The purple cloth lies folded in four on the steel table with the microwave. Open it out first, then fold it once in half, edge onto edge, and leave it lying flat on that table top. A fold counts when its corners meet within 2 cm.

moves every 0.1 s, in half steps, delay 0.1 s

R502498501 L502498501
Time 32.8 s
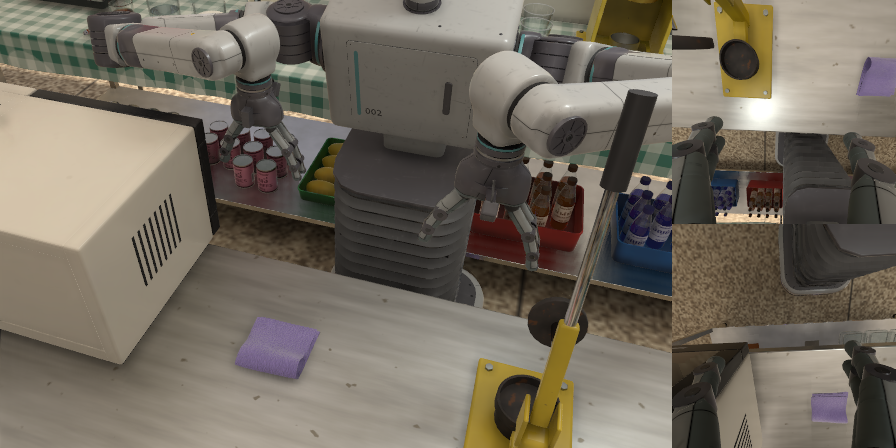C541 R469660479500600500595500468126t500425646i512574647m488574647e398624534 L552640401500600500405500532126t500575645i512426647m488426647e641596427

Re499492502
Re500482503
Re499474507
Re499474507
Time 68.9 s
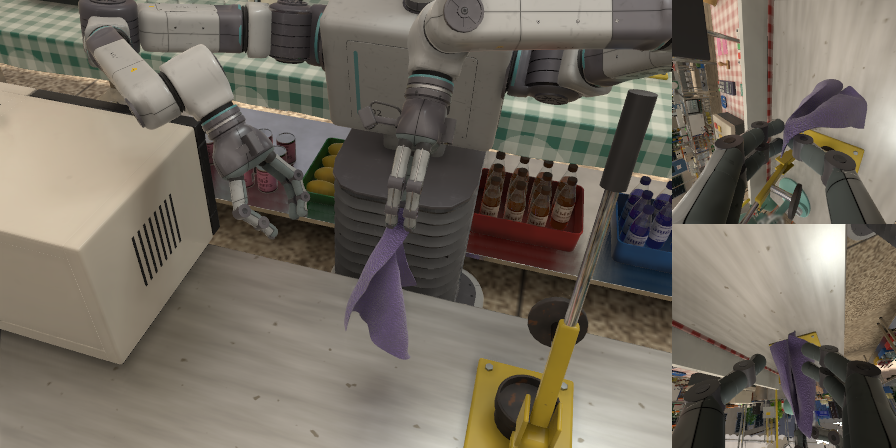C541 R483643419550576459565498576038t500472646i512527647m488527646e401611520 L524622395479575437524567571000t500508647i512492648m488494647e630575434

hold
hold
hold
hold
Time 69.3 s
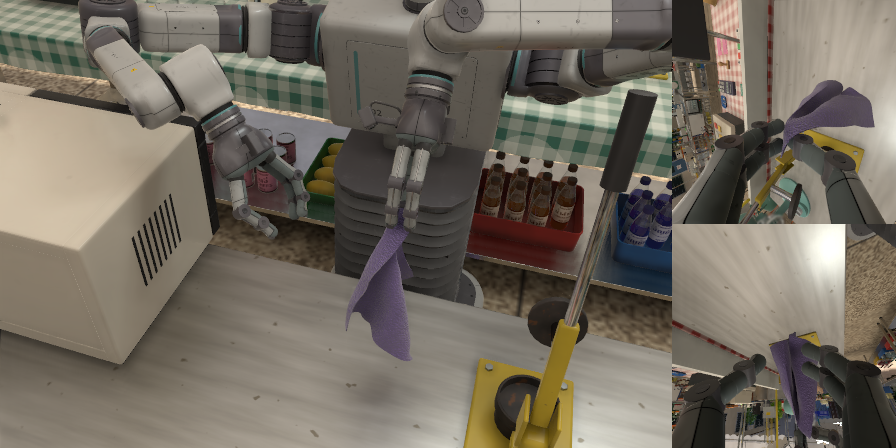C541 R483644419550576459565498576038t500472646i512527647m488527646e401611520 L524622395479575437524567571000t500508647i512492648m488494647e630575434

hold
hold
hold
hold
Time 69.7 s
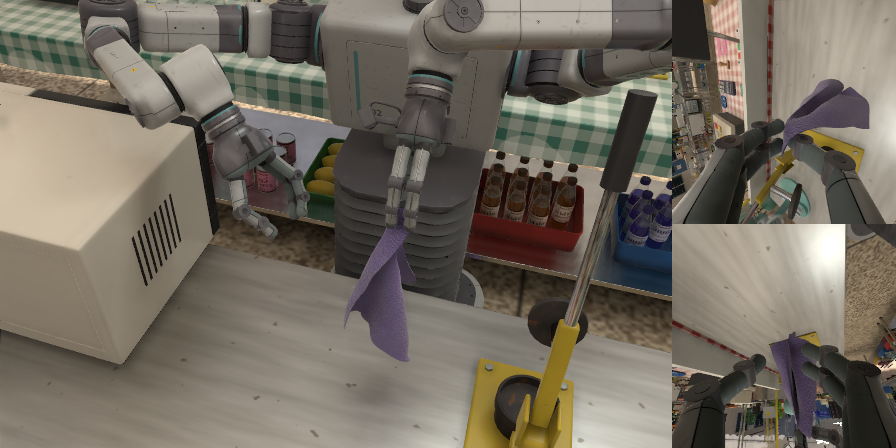C541 R483644419550576459565498576038t500472646i512527647m488527646e401611520 L524622395479575437524567571000t500508647i512492648m488494647e630575434

hold
hold
hold
hold
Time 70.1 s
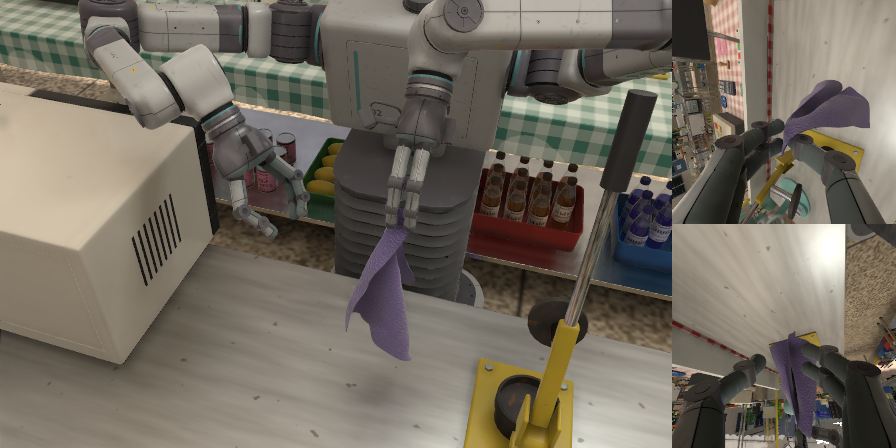C541 R483644419550576459565498576038t500472646i512527647m488527646e401611520 L524622395479575437524567571000t500508647i512492648m488494647e630575434

hold
hold
hold
R507498501497502500500 L503498502502490501500
R511502499497506500500 L503498502505480504500
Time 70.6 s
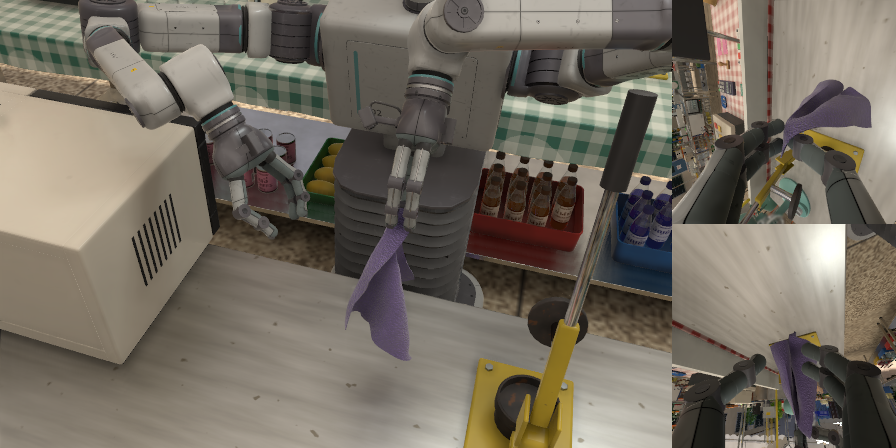C541 R483644419550576459565498576038t500472646i512527647m488527646e401611520 L524622395479575437524567571000t500508647i512492648m488494647e630575434

R518504496494510501500 L500498503506472505500e466484501
R521504496494510501500 L499496502509466505500
R521504496494510501500 L500496503509464505500
R521506496494512501500 L502498501509462505500
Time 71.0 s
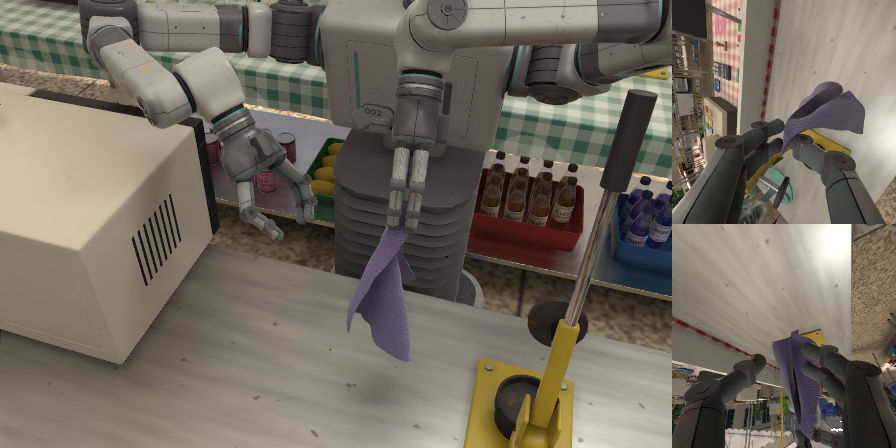C541 R486645418548575454569500572038t500472646i512527647m488527646e401611519 L524623395488577437509564577000t500507647i512492648m488494647e625572434

R524506496494512501500 L502498501509462505500
R524506496494512501500 L502498501509462505500
R522506495494512501500 L502498501508464506500
R524506496494512501500 L502498501508464506500
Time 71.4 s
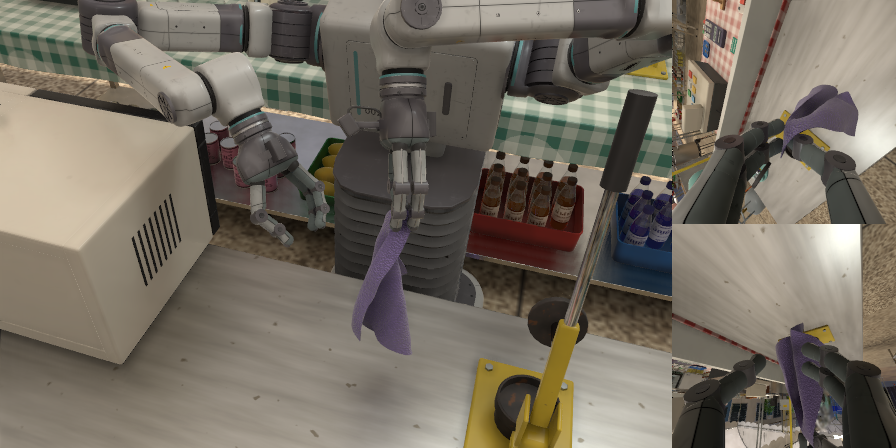C541 R490646417543573447575503566038t500472646i512527647m488527646e402609517 L524623395502581442485558580000t500507647i512492648m488494647e617570434

R522504495493512499500e507486485 L502496501509464505500
R522504497493510499500e508484483 L502498501509462505500e463496499
R522506497494510501500 L503498500509462505500
R522504495496512499500 L503496502509464505500
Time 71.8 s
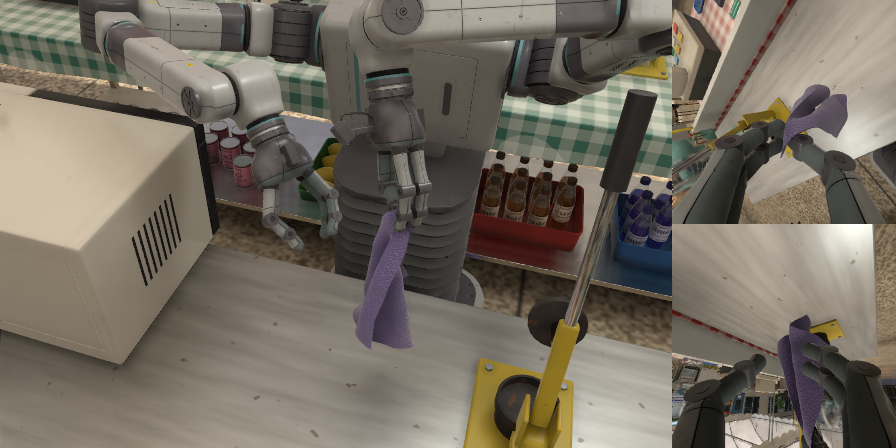C541 R494648415539570441580506559038t500472646i512527647m488527646e403606515 L524623395514585449461552576000t500507647i512493648m488494647e610569434

R524506496496512499500 L503500502509464505500
R522506495494512501500 L503498500508464506500
R524506496494510501500 L503498500508462506500
R524506496494510501500 L503498500509462505500
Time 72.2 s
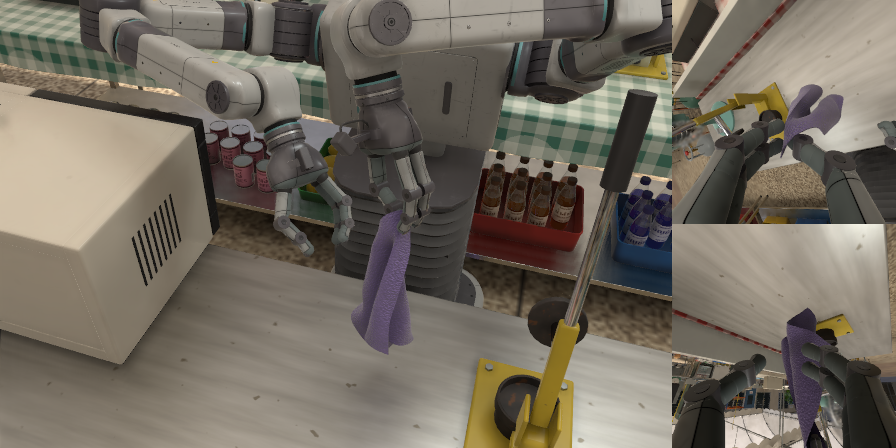C541 R499650414534568435585507552038t500472646i512527647m488527646e406603510 L524623395523589460441545566000t500507647i512493648m488494647e604570433

R522506497494512501500 L503498500509464505500
R521504496494512501500e517484472 L503498500509464505500
R524504496494512501500e519482469 L504498501509464505500
R524506496494512501500 L504498501509464505500
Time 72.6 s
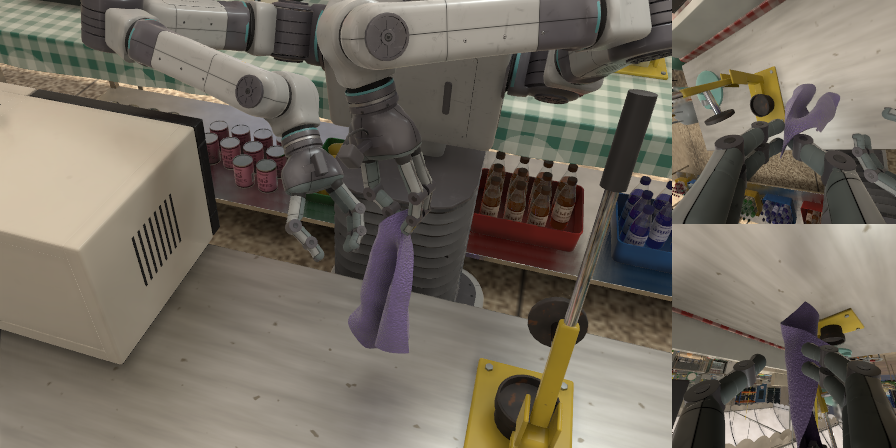C541 R503652413528566430589509545038t500472646i512527647m488527646e409601505 L525623395529592473423539551000t500507647i512493648m488494647e600571432

R524506496494512501500 L504498501508464506500
R522504495493510499500 L503498500508464506500
R518504496494508501500 L503498500508470503500
R514502498497506500500 L502498501506478502500
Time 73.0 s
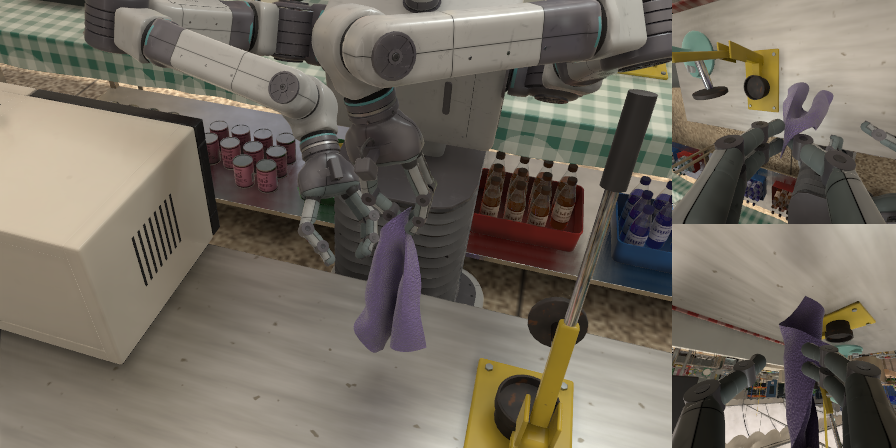C541 R507653411523562425592511537038t500472646i512527647m488527646e413599499 L525623395531594487411533531000t500507647i512493648m488494647e598574430

R507500501498504499500 L502496504503488502500
hold
hold
L502498501
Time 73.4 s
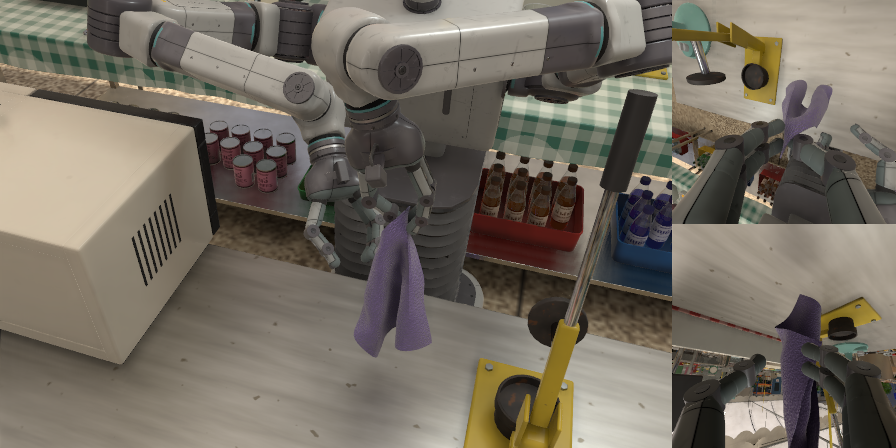C541 R508654410521561424593511534038t500472646i512527647m488527646e414599496 L525623396530595493408531522000t500507647i512493648m488494647e597575429

hold
hold
hold
R502498501 L504498501e496498502
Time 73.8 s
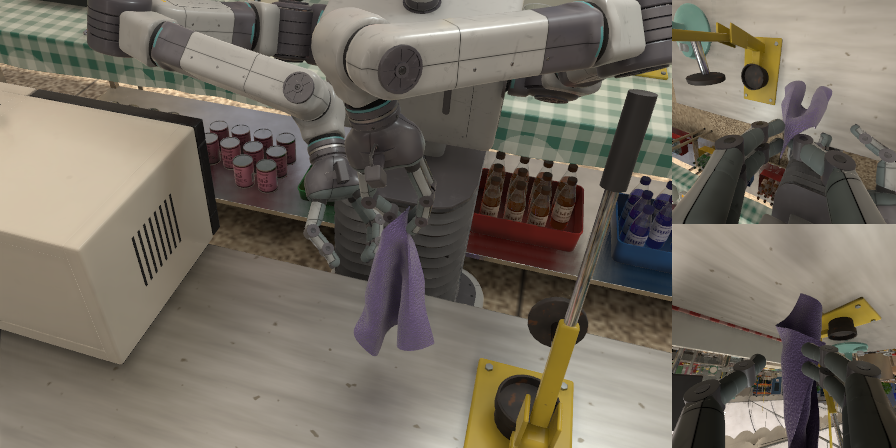C541 R508654411521561424593511534038t500472646i512527647m488527646e414599496 L525624395530595493408531523000t500507647i512493648m488494647e597575429

hold
hold
hold
hold
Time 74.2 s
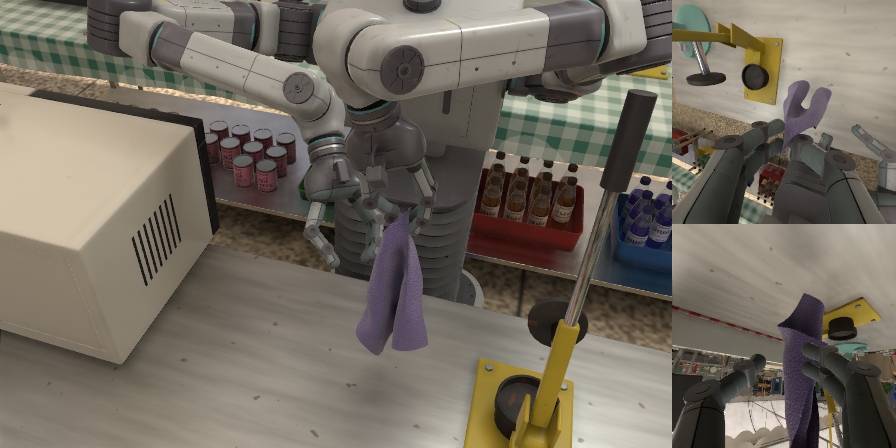C541 R508654410521561424593511534038t500472646i512527647m488527646e414599496 L525624395530595493408531523000t500507647i512493648m488494647e597574430

hold
hold
hold
hold
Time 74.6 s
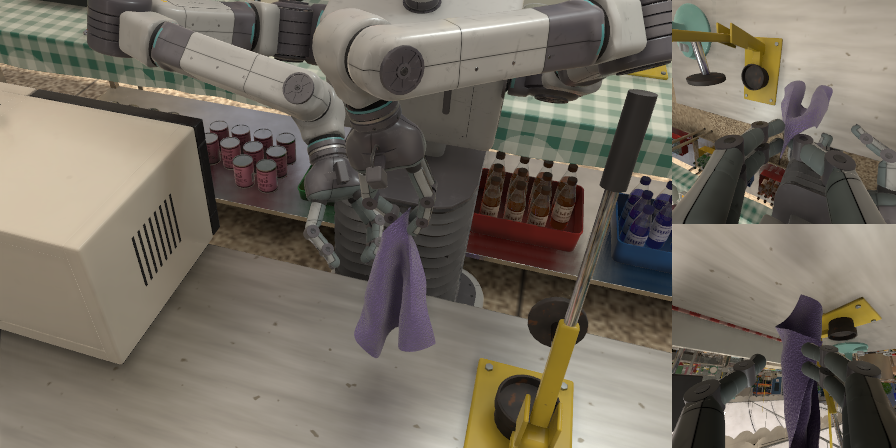C541 R508654410521561424593511534038t500472646i512527647m488527646e414599496 L525624395530595493408531523000t500507647i512493648m488494647e597574430

hold
hold
hold
hold
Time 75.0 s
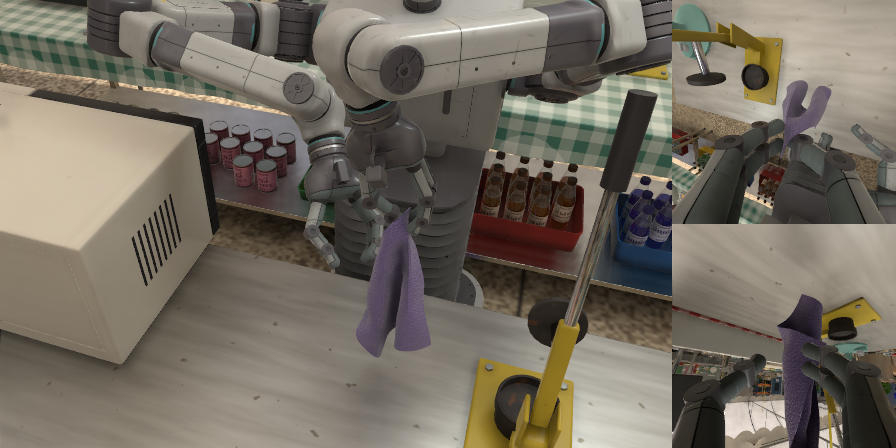C541 R508654410521561424593511534038t500472646i512527647m488527646e414599496 L525624395530595493408531523000t500507647i512493648m488494647e597574430

hold
hold
hold
hold
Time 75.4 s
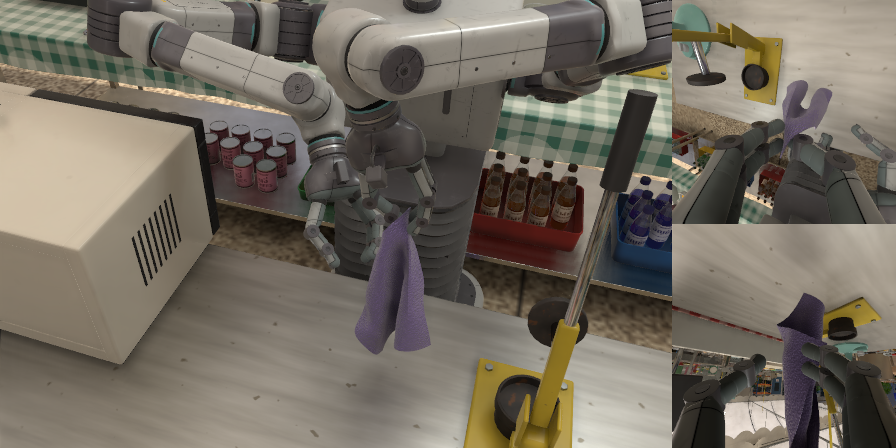C541 R508654410521561424593511534038t500472646i512527647m488527646e414599496 L525624395530595493408531523000t500507647i512493648m488494647e597574430

hold
hold
hold
hold
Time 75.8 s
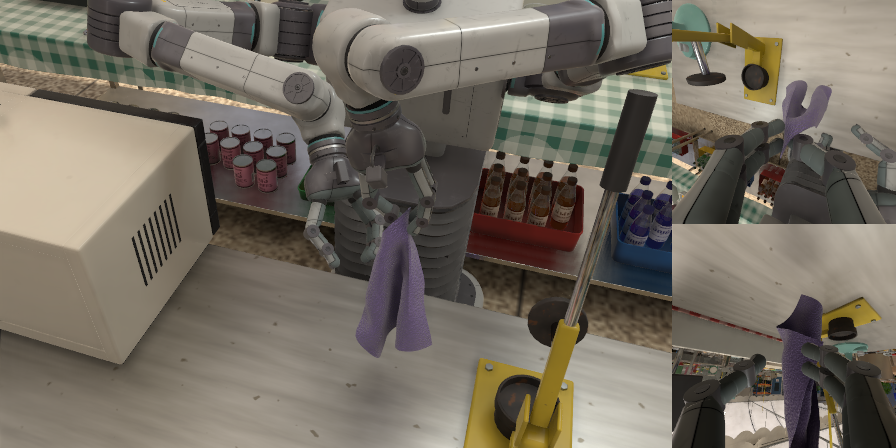C541 R508654410521561424593511534038t500472646i512527647m488527646e414599496 L525624395530595493408531523000t500507647i512493648m488494647e597574430

hold
hold
hold
hold
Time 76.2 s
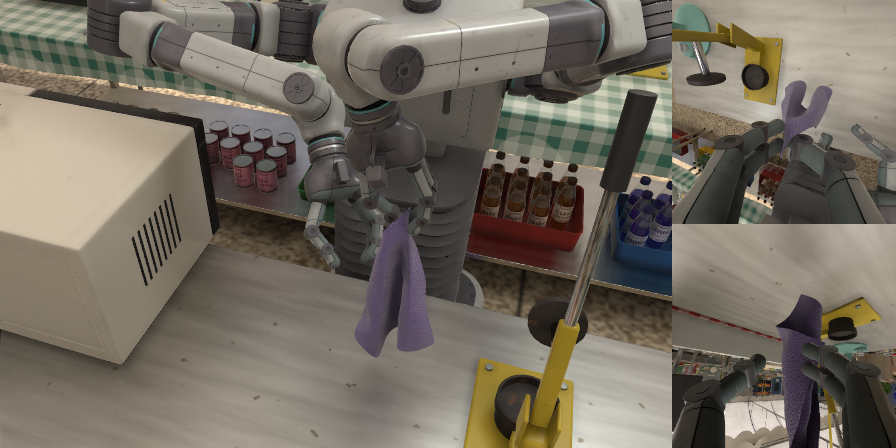C541 R508654410521561424593511534038t500472646i512527647m488527646e414599496 L525624395530595493408531523000t500507647i512493648m488494647e597574430

hold
hold
hold
hold
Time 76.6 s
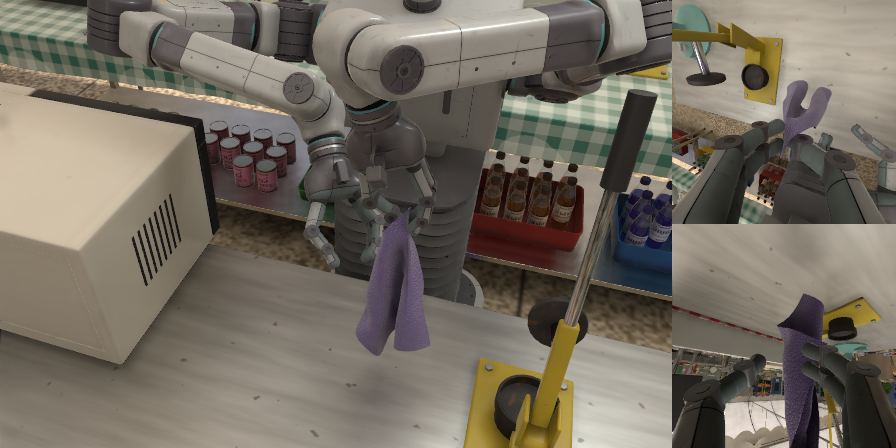C541 R508654410521561424593511534038t500472646i512527647m488527646e414599496 L525624395530595493408531523000t500507647i512493648m488494647e597574430

hold
hold
hold
hold
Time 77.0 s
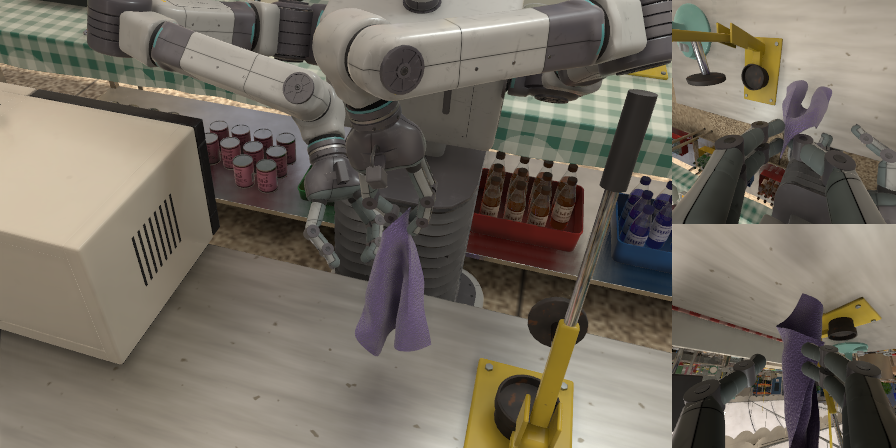C541 R508654410521561424593511534038t500472646i512527647m488527646e414599496 L525624395530595493408531523000t500507647i512493648m488494647e597574430

hold
hold
hold
hold
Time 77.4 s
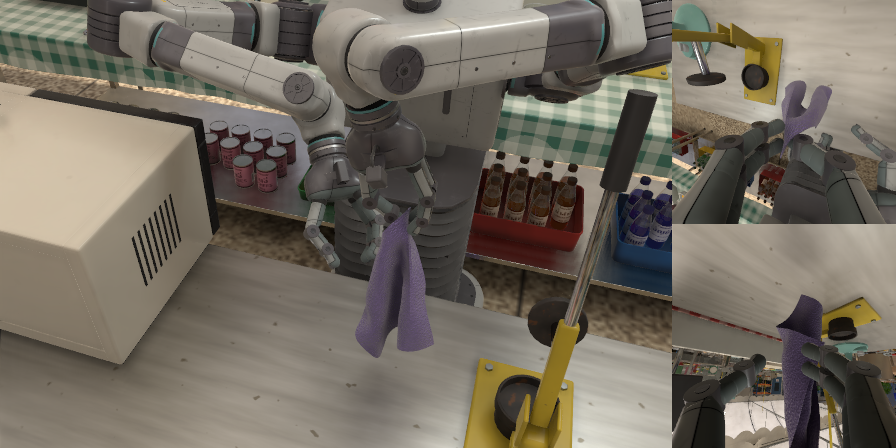C541 R508654410521561424593511534038t500472646i512527647m488527646e414599496 L525624395530595493408531523000t500507647i512493648m488494647e597574430

hold
hold
hold
hold
R504498501500502503500t500502500i500498500m500499500 L500500503500490500500
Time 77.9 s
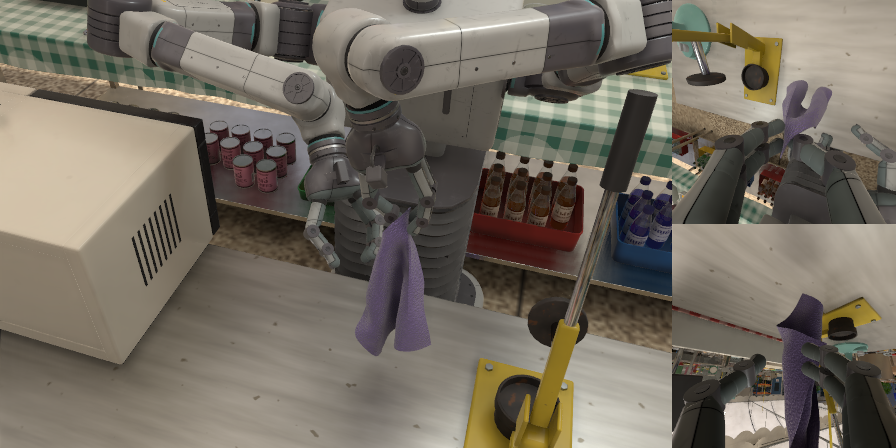C541 R508654410521561424593511534038t500472646i512527647m488527646e414599496 L525624395530595493408531523000t500507647i512493648m488494647e597574430

R504500501502504504500t500505500i500495500m500496500 L499500504500480500500
R506500499502504507500 L499502504500470500500
R507500498502506507500t500501500i500499500m500500501 L499502504500464500500
R508500499502506507500t500505499i500496499m500497500 L499504504500462500500
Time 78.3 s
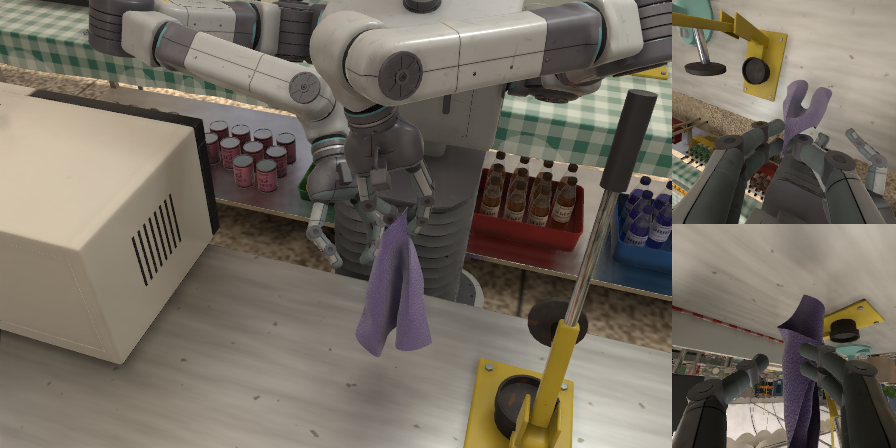C541 R509654410518562424594513532032t500475646i512524647m488524646e416598494 L525624396531595497406531511000t500507647i512493648m488494647e596575430

R508500499502506507500t500501500i500499500m500498500 L499502504500462500500
R508500499505506507500t500504499i500497499m500497499 L501502506500462500500
R507500498505506507500t500499500i500501500m500499500e523486480 L499502504499460502500
R508498496502506507500 L499504504499460502500
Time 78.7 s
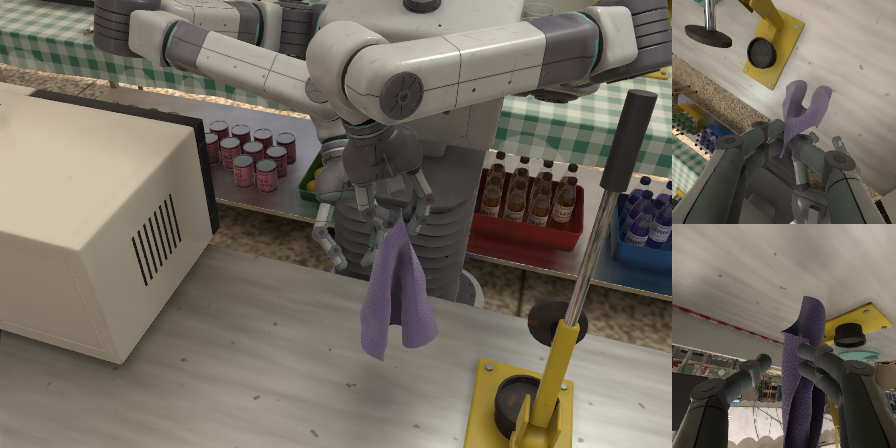C541 R510655410511565425594517529027t500478645i512521646m488523646e420596490 L524625396531595505406532485000t500507647i512493648m488494647e594577429

R507498498502506507500 L499504504500462500500
R508502499504506508500 L501502506500462500500
R507502498504506508500 L498502506500462500500e494506498
R507500498502508507500 L498502506500462500500
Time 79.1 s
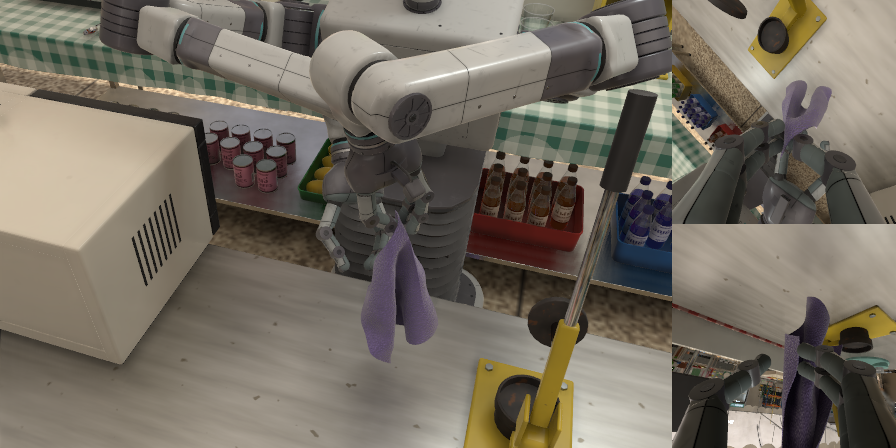C541 R511656409505567426594521525028t500477645i512522646m488522647e424593487 L524626397528595513414531459000t500507647i512493648m488494647e594578428

R507500501502506507500 L499502507500462500500
R507500501502506507500 L501504506500462500500
R507500498503506505500 L501502506500464500500
R507500498503506505500 L499500504500470500500
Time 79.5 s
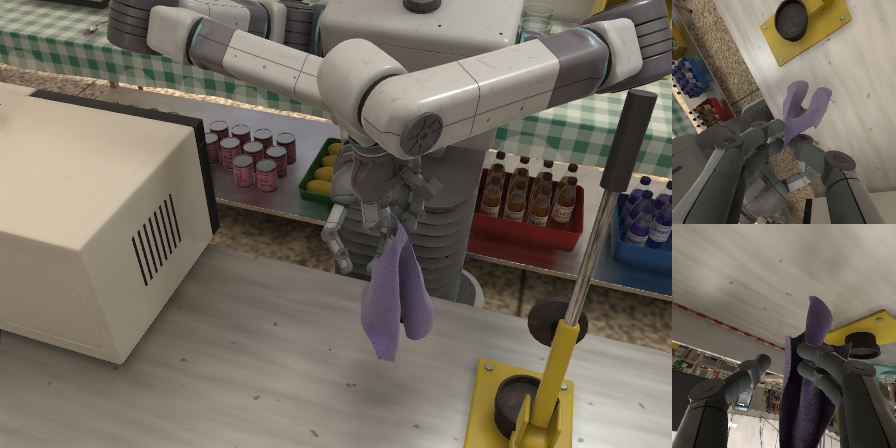C541 R512657408498569427594525521028t500477645i512522646m488522647e429592483 L523628398524595521429531437000t500507647i512493648m488494647e595579427

L499500504499478502500
L499500504499488502500
L502498504500496500500
L500496503
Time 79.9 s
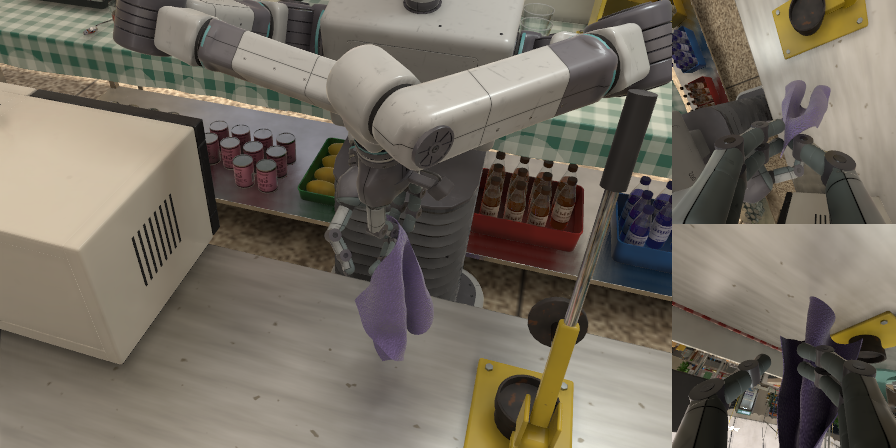C541 R513657408494570429594527519028t500477645i512522646m488522647e432591481 L523628398519595524440531426000t500507647i512493648m488494647e596580427

hold
hold
hold
hold
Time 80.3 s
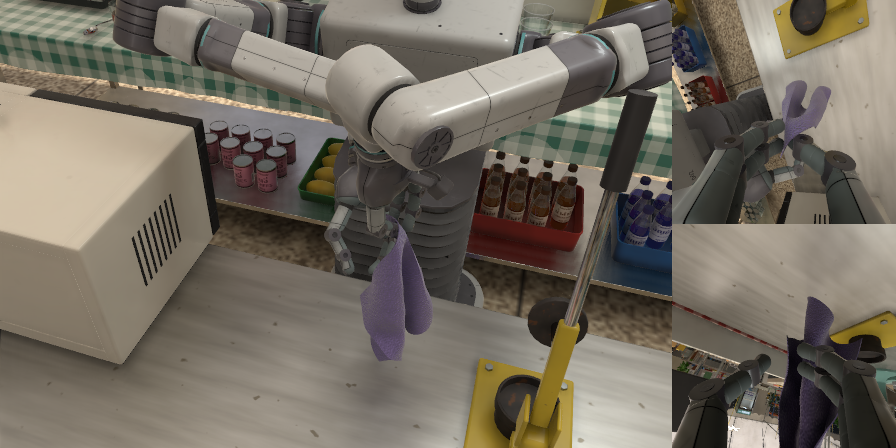C541 R513657408494570429594527519028t500477645i512522646m488522647e432591481 L523628398519595524441531426000t500507647i512493648m488494647e596580427

hold
hold
hold
hold
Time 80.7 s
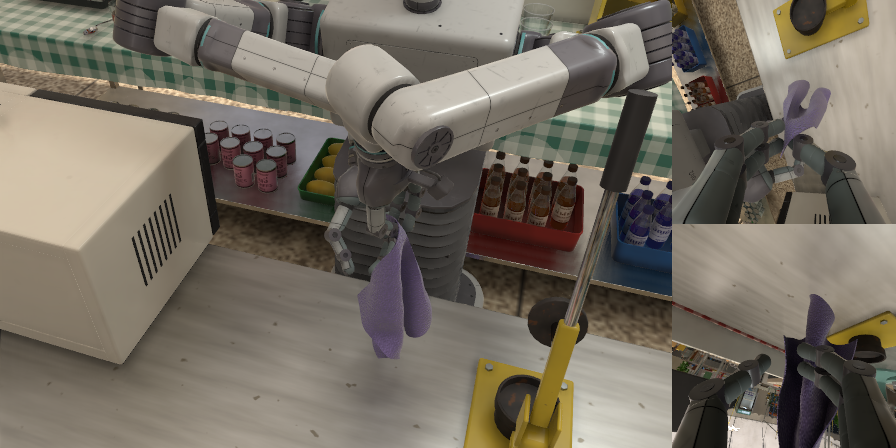C541 R513657408494570429594527519028t500477645i512522646m488522647e431591481 L523628399520595524440531426000t500507647i512493648m488494647e596580427

hold
hold
hold
hold
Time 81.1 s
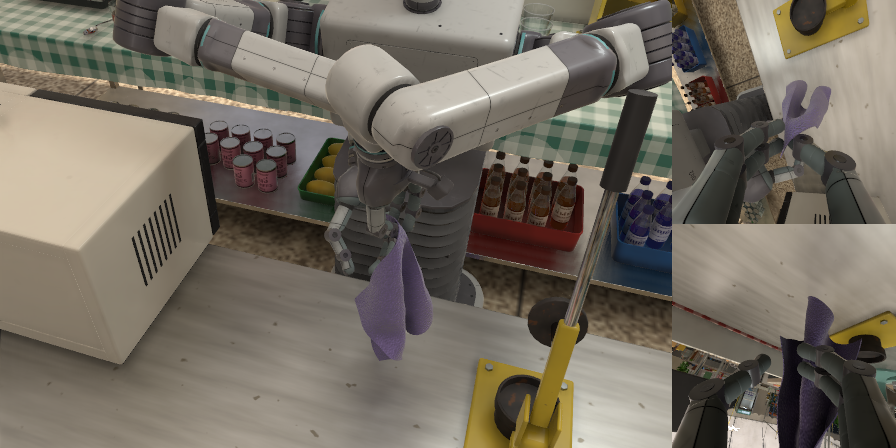C541 R513657408494570429594527519028t500477645i512522646m488522647e431591481 L523628399520595524440531426000t500507647i512493648m488494647e596580427

hold
hold
hold
hold
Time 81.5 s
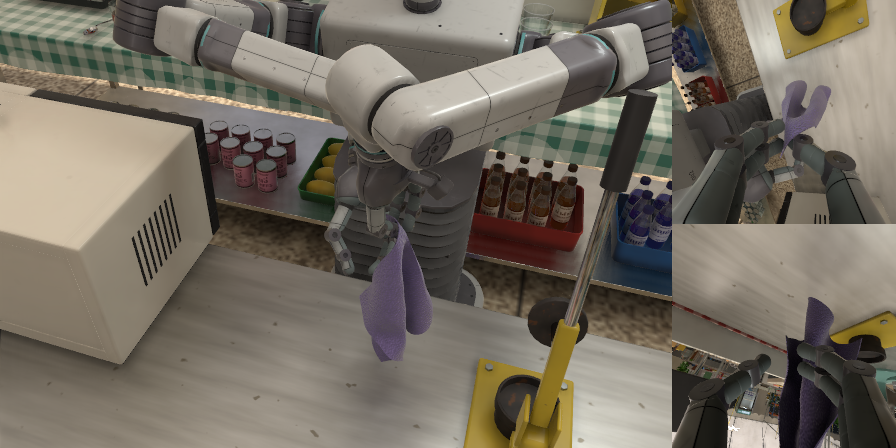C541 R513657408494570429594527519028t500477645i512522646m488522647e431591481 L523628399520595524440531426000t500507647i512493648m488494647e596580427

hold
hold
hold
hold
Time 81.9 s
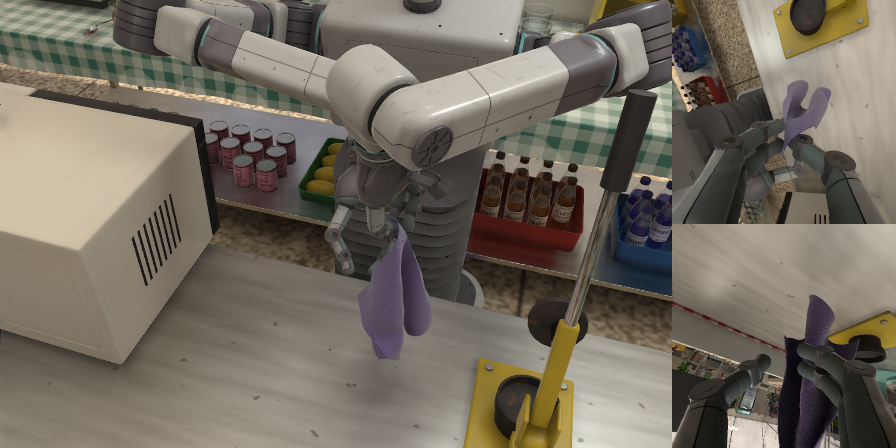C541 R513657408494570429594527519028t500477645i512522646m488522647e431591481 L523628399520595524440531426000t500507647i512493648m488494647e596580427

hold
hold
hold
hold
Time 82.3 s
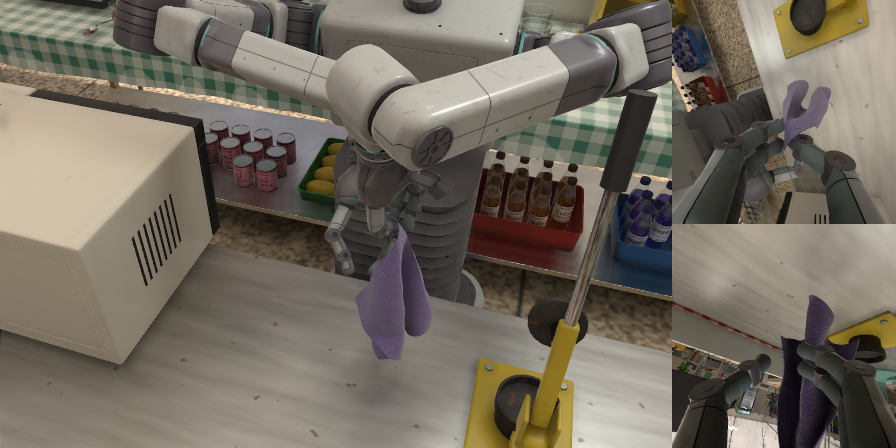C541 R513657408494570429594527519028t500477645i512522646m488522647e431591481 L523628399520595524440531426000t500507647i512493648m488494647e596580427

hold
hold
hold
hold
R500506490
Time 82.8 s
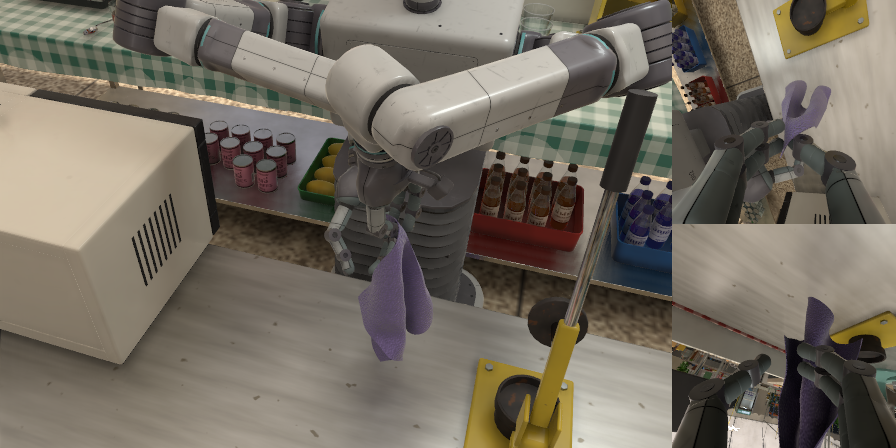C541 R513657408494570429594527519028t500477645i512522646m488522647e431591481 L523628399520595524440531426000t500507647i512493648m488494647e596580427

R499516476
R498522468
R496522466
R497520472e510512487
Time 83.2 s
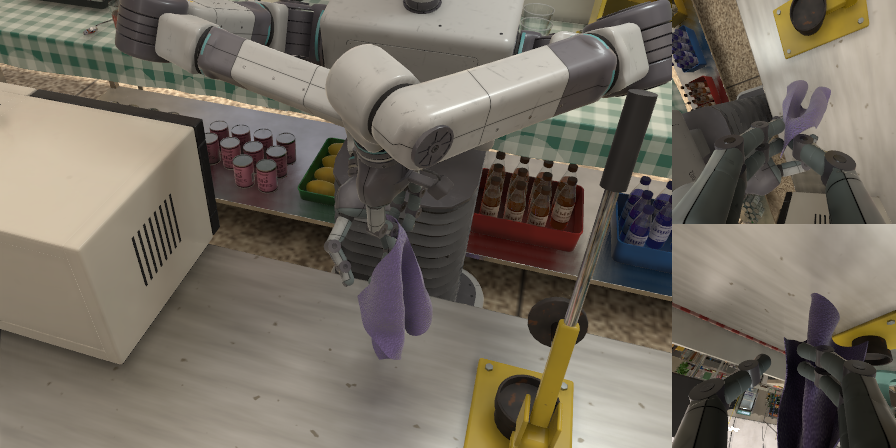C541 R513660403494570429594527519028t500477645i512522646m488522647e432593479 L523628399520595524440531426000t500507647i512493648m488494647e596580427

R499516479
R499506489
R500502497
hold
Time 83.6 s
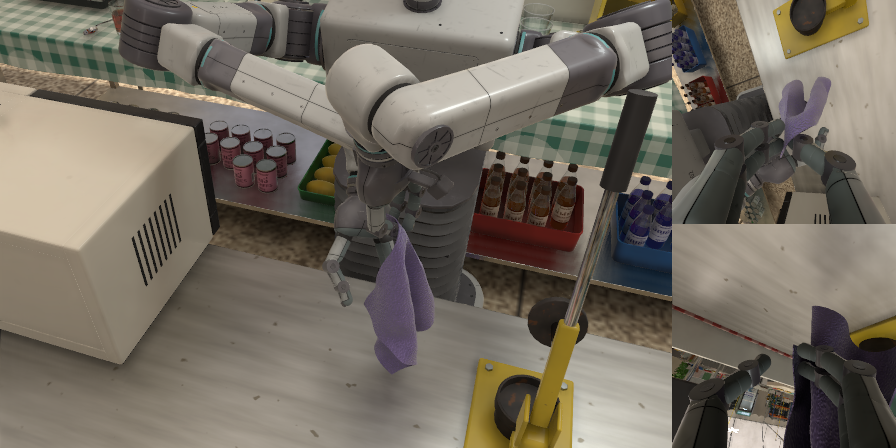C541 R512664398494570429594527519028t500477645i512522646m488522647e434595477 L523628399520595524440531426000t500507647i512493648m488494647e596579427

Rt500502500i500498500m500497500
Rt500504500i500496500m500495500
Rm500495500
Rt500504500i500496500m500495500
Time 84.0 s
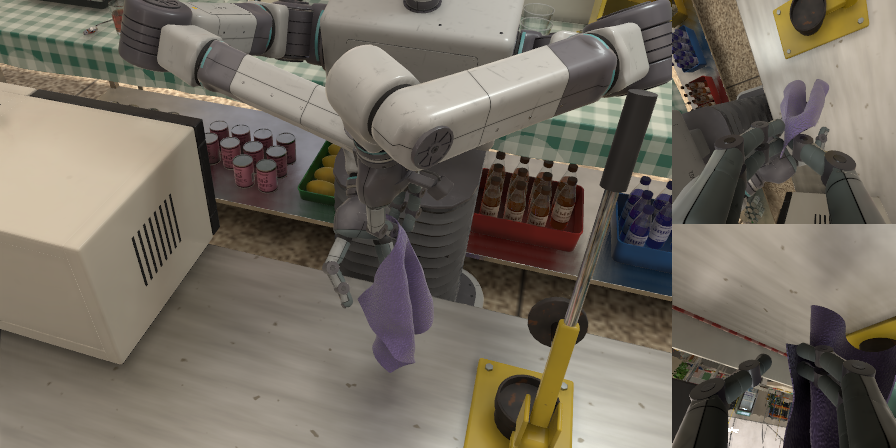C541 R512664398494570429594527519025t500479645i512521646m488520647e434595477 L523628398520595524440531426000t500507647i512493648m488494647e596579427

Rt500504500i500496500m500495500
Rt500504500i500496500m500495500
Rt500504500i500496500m500495500
Rt500504500i500496500m500495500
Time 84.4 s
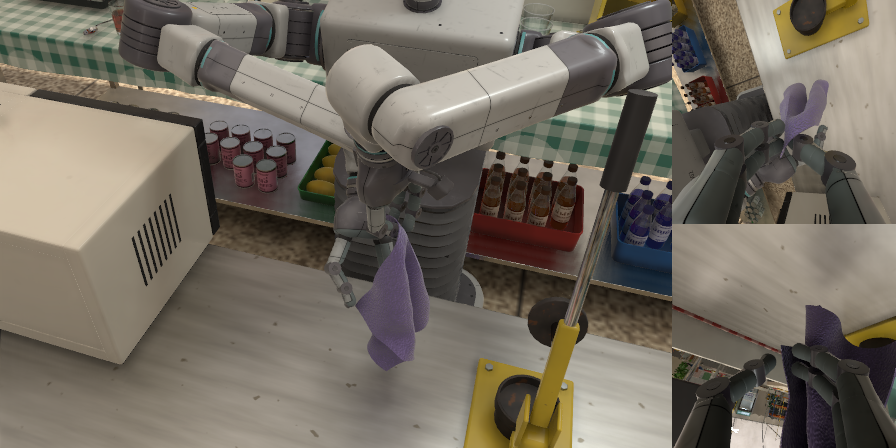C541 R512664398494570429594527519015t500483645i512516646m488515647e434595477 L523628399520595524440531426000t500507647i512493648m488494647e596579427

Rt500504500i500496500m500495500
Rt500504500i500496500m500495500
Rt500504501i500496501m500495500
Rt500504501i500496501m500495500
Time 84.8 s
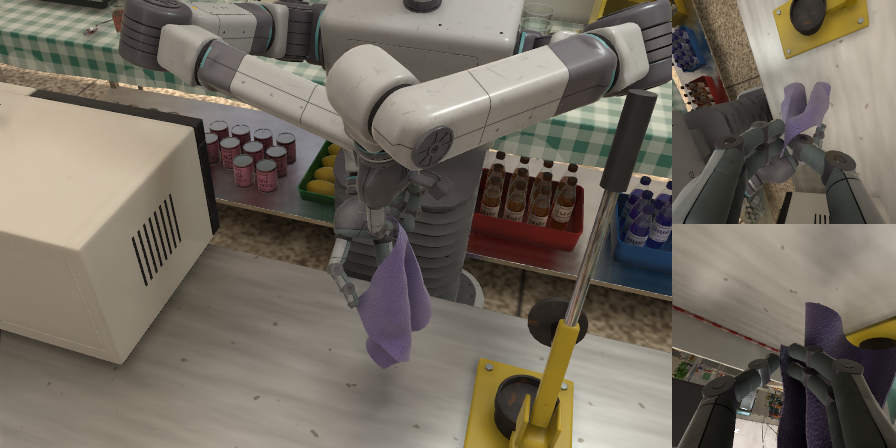C541 R512664398494570429594527519005t500488645i512512646m488509647e434595477 L523628399520595524440531426000t500507647i512493648m488494647e596579427

Rt500504500i500495500m500494500
Rt500506500i500494500m500494500
Rt500506500i500494500
Rt500507499i500494499
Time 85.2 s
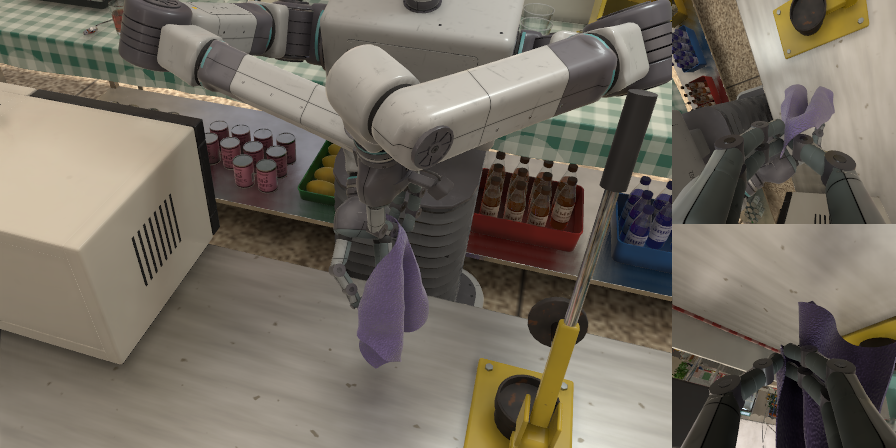C541 R512664398494570429594527519000t500492646i512507647m488505648e434595477 L523628399520595524440531426000t500507647i512493648m488494647e596579427

Rt500505498i500496499m500494498
Rt500510496i500492497m500490496
Rt500514493i500489495m500487494
Rt500515493i500488495m500486494
